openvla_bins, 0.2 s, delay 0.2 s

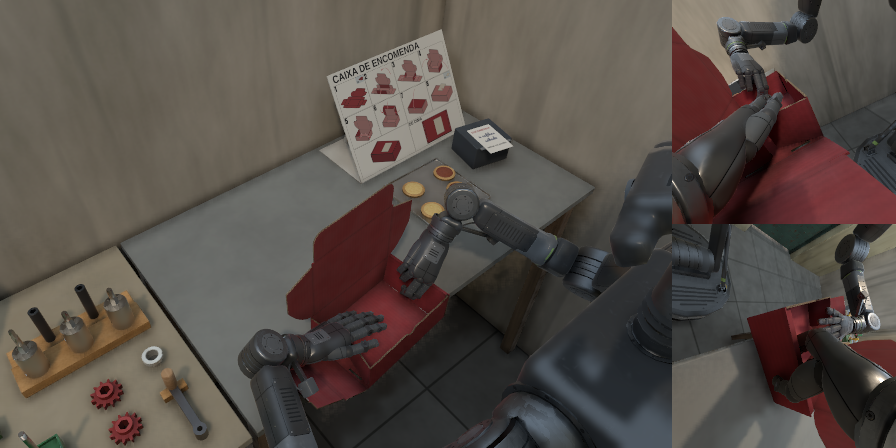R 164 131 1224, -37 48 79, -31 74 -59, 21, tips 16 31 123, 23 71 125, 6 63 123, -10 43 57, -21 41 52. L 30 282 1117, 39 60 70, -70 68 -19, 29, tips 52 -105 74, 27 -143 96, 4 -153 102, -17 -145 97, -40 -123 85. Base. Camera 1838, 0 -71 -71

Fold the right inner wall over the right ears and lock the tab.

128 128 128 128 128 128 72 129 126 128 128 128 128 128 129 129 128 127 129 128 127 129 128 128 128 128 128 128 77 128 128 128 128 128 128 128 128 128 128 128 128 128 128 128 128 128 128
